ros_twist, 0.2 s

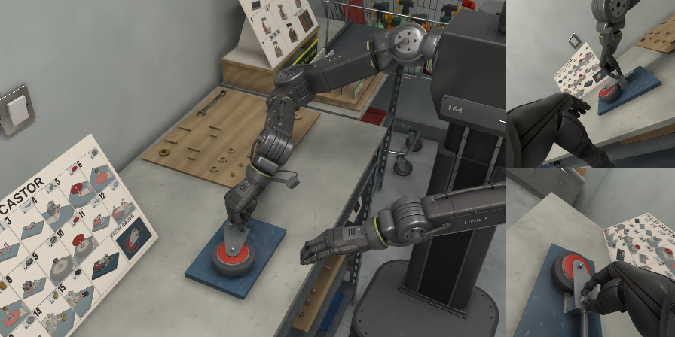R 553 -395 73, 0 0 -100, 92 -39 0, 0, tips 4 33 104, 21 45 105, 5 38 58, -8 34 52, -18 35 46. L 588 -168 117, 12 -27 -96, -41 87 -29, 81, tips 13 10 103, 18 -89 104, 3 -90 105, -11 -90 102, -24 -88 86. Base. Camera 1316 101 938, -68 -41 -61, -52 85 0

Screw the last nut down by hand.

right_twist: {linear: {x: 0.000, y: 0.000, z: 0.000}, angular: {x: 0.00, y: 0.00, z: 0.00}}
right_gripper: {position: 0.000}
right_thumb: {thumb_x: 0.012, thumb_y: -0.020, thumb_z: 0.005}
right_index: {index_x: 0.005, index_y: 0.014, index_z: 0.003}
right_middle: {middle_x: 0.000, middle_y: 0.000, middle_z: 0.000}
right_ring: {ring_x: 0.000, ring_y: 0.000, ring_z: 0.006}
right_little: {little_x: -0.003, little_y: -0.001, little_z: 0.008}
left_twist: {linear: {x: 0.000, y: 0.000, z: 0.000}, angular: {x: 0.00, y: 0.00, z: 0.00}}
left_gripper: {position: 0.081}
left_thumb: {thumb_x: 0.000, thumb_y: 0.000, thumb_z: 0.000}
left_index: {index_x: 0.000, index_y: 0.000, index_z: 0.000}
left_middle: {middle_x: 0.000, middle_y: 0.000, middle_z: 0.000}
left_ring: {ring_x: 0.000, ring_y: 0.000, ring_z: 0.000}
left_little: {little_x: 0.000, little_y: 0.000, little_z: 0.000}
cmd_vel: {linear: {x: 0.000, y: 0.000}, angular: {z: 0.00}}
